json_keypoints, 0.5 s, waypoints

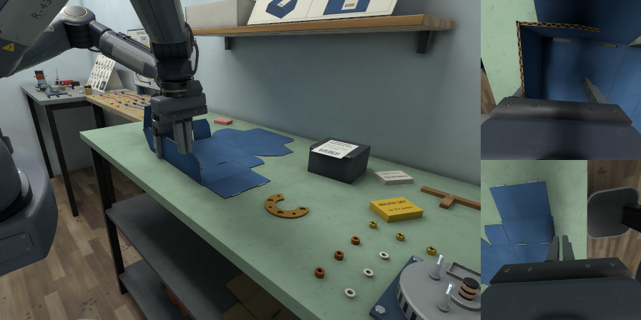R 433 -159 97, 5 -1 -100, -100 6 -5, 6. L 512 41 15, 1 11 -99, 100 -4 0, 89. Base. Camera 120 -695 315, 62 68 -38, 74 -67 0
{"right": {"points": [427.7, -158.8, 217.3, 446.4, -160.2, 98.1, 420.2, -158.7, 96.8]}, "left": {"points": [511.2, 28.0, 134.7, 566.6, 38.3, 15.5, 457.6, 43.1, 15.2]}, "base": [0.0, 0.0, 0.000]}

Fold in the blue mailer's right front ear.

{"right": {"points": [441.6, -157.8, 154.5, 475.0, -159.8, 38.8, 455.4, -158.8, 34.9]}, "left": {"points": [513.7, 27.5, 124.2, 565.0, 37.6, 3.1, 455.6, 43.1, 6.8]}, "base": [0.0, 0.1, 0.000]}
